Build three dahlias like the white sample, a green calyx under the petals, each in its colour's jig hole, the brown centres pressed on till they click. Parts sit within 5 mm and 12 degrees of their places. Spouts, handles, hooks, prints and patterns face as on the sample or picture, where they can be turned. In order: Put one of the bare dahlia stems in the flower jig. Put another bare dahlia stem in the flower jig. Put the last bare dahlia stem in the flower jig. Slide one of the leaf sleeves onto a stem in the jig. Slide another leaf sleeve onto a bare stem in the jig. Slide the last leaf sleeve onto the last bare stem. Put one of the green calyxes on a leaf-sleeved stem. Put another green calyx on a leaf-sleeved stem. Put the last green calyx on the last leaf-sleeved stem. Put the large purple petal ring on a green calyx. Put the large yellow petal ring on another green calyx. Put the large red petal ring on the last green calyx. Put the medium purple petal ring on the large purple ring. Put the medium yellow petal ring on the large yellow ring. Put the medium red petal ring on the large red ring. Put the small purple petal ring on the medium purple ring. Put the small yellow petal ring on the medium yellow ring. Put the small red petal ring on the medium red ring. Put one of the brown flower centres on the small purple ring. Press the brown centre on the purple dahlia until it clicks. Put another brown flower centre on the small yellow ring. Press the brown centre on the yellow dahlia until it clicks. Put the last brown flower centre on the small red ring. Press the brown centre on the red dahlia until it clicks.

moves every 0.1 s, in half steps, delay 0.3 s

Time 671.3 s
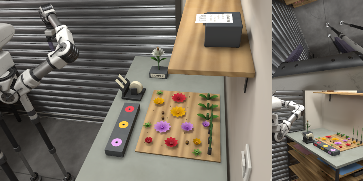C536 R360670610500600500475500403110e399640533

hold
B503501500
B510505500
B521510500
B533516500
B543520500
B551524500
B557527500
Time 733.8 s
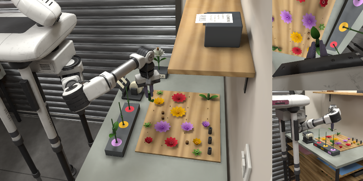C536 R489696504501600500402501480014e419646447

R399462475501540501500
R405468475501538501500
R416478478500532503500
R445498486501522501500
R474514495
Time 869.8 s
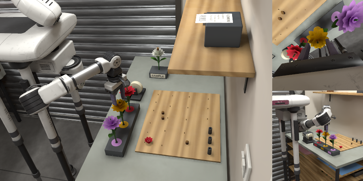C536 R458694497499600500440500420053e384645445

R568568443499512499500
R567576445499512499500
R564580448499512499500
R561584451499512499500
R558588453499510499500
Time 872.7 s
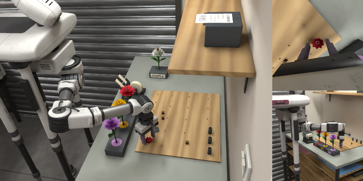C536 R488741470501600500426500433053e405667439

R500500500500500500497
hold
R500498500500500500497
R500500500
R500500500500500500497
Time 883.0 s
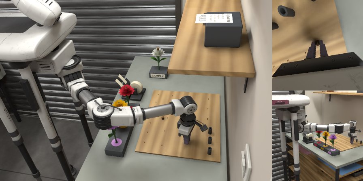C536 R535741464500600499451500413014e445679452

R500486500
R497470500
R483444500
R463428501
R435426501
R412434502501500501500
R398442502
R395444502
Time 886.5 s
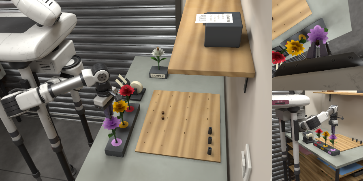C536 R448694468500600500451500413014e360651450

R506504497
R504502498
hold
hold
hold
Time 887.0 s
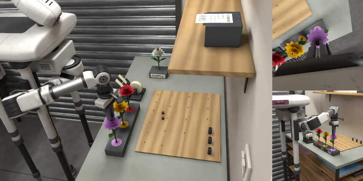C536 R449695467500600500451500413014e361652449

R500500500500500500510
R500500500500500500509
hold
hold
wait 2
R500498500
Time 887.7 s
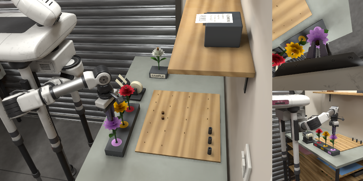C536 R449695467500600500451500413023e361652449

R500492500
R500488500
R500486500500498500500
R501488501
hold
hold
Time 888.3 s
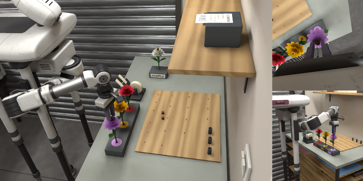C536 R449694467500600500452500413023e362651449

hold
R499500499500500500477
hold
hold
hold
hold
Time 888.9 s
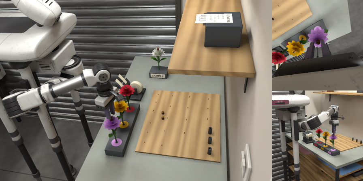C536 R449692467500600500452500412021e362651449

hold
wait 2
R497504500
R493508502
R493512502
R496516502
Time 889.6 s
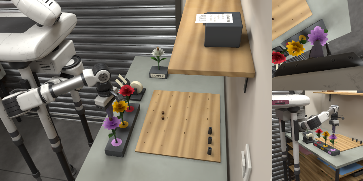C536 R449693467500600500452500412000e362651449

R500518500
R500522500
hold
hold
hold
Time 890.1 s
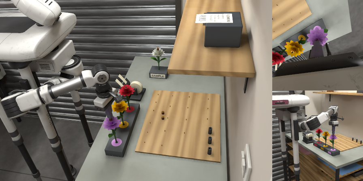C536 R448694467500600500452500412000e361652449

R500512500
R501506501
R502504504
R502504507
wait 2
R503504500
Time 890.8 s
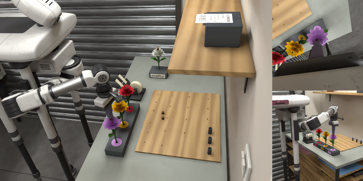C536 R448694468500600500452500412000e361652449

R504504496
R506504494
R505504491
R505504491
R504504493
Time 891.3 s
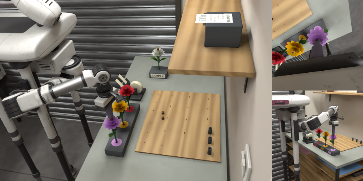C536 R449694467500600500452500412000e362652449

hold
R501504499
hold
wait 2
R500500500e497494503
R500496500
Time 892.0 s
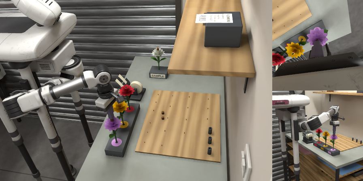C536 R449694466500600500452500412000e362652449

R500494500
R500492500
hold
hold
hold
R501486501
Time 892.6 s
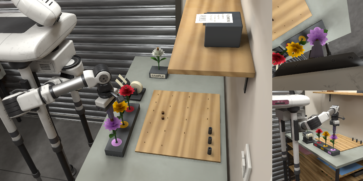C536 R449693466500600500452500412000e362651449

R509476505500500500529
R530484523
R555504541
R573526556
R581540560e596480484
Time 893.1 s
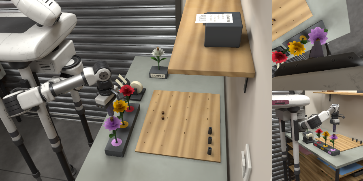C536 R452690468500600500452500412000e365649449

R581550563e600484488
R581554563e610512483
R581558563e618538480
R581560560
R579560559
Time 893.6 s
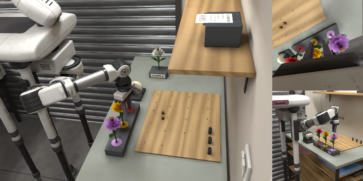C536 R471699482499600500452500412029e390646444

R576562559
R576564559
R576566559
R576564559
R573566556
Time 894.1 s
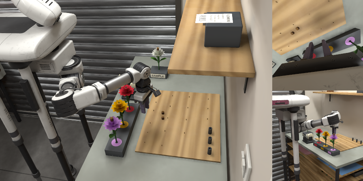C536 R492715497499600500452500412029e418652445

R563570547
R548572537
R527560521
R512542508
R503520500
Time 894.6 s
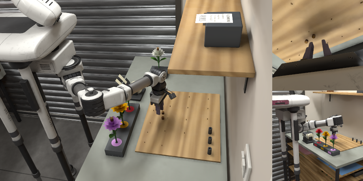C536 R509732510499600500452500412029e441661451

hold
hold
hold
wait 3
R500502500
R500506500
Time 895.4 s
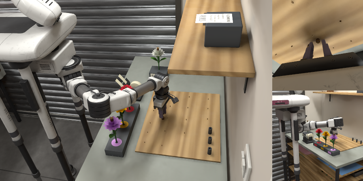C536 R510738511500600500452500412029e443664452

R499510499
R499510499
R500510500
R500510500
R500510500
R500508500
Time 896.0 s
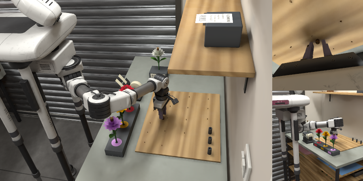C536 R510740511500600500452500412029e443665452

R500506500
hold
hold
R500500500500500500471
hold
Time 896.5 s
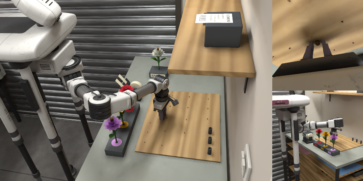C536 R510742511500600500452500412029e443666452

hold
hold
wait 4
R500488500
R499470499
R490444496
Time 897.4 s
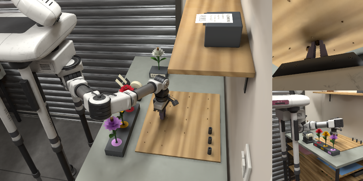C536 R510742511500600500452500412014e443666452

R474422492
R452414487
R432416482
R422420478
R417422476
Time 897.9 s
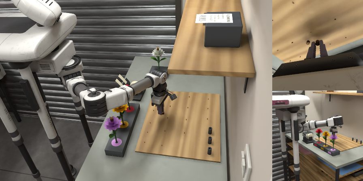C536 R505727509501600500452500412014e437658450

R417422476
R417422476
R416424475
R415426476
R413428475
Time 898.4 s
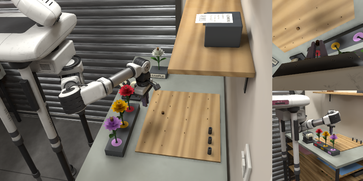C536 R485707504501600500452500412014e415648445

R412432474
R413452475
R422474478
R450500486
R479518493e477514498
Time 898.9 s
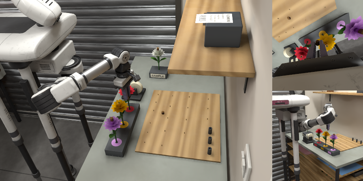C536 R463690498501600500452500412014e391646444

R497520500e496504499
R501508501501500501500
R500500500
hold
hold
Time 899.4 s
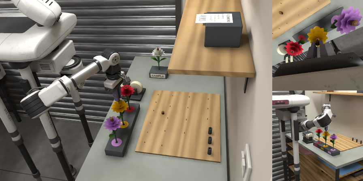C536 R456692497500600500452500412014e384649444

R500502500
R500506500
R500510500
R500512500
R501510501
R503508503
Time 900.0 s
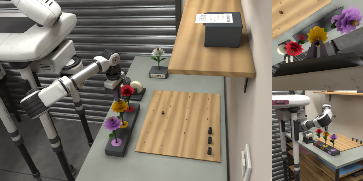C536 R456693497499600501452500412014e384649444

R503508506
R503508506
hold
R501502501
hold
